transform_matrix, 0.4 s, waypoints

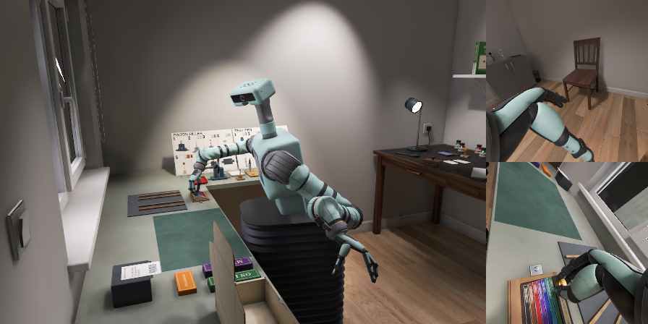R 409 -368 44, -1 -1 -100, 66 76 -1, 9, tips 13 27 104, 20 47 105, 5 50 106. L -48 628 116, 23 52 -82, 91 -42 -2, 81, tips 13 10 103, 18 -89 104, 3 -90 105. Base. Camera 317 1463 649, -9 -97 -24, -100 9 -2
right matrix: -0.755 0.655 -0.012 0.409 0.656 0.755 -0.007 -0.368 0.004 -0.013 -1.000 0.044; gripper: 0.009; thumb: 0.013 0.027 0.104; index: 0.020 0.047 0.105; middle: 0.005 0.050 0.106
left matrix: 0.358 0.906 0.226 -0.048 0.740 -0.423 0.524 0.628 0.570 -0.020 -0.821 0.116; gripper: 0.081; thumb: 0.013 0.010 0.103; index: 0.018 -0.089 0.104; middle: 0.003 -0.090 0.105
base: 0.000 0.000 0.000

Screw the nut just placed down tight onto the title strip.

right matrix: 0.029 1.000 -0.012 0.408 1.000 -0.029 -0.004 -0.368 -0.004 -0.012 -1.000 0.043; gripper: 0.000; thumb: 0.014 0.037 0.101; index: 0.019 0.042 0.103; middle: 0.005 0.042 0.103
left matrix: 0.358 0.906 0.225 -0.048 0.739 -0.423 0.524 0.628 0.570 -0.021 -0.821 0.116; middle: 0.003 -0.089 0.105
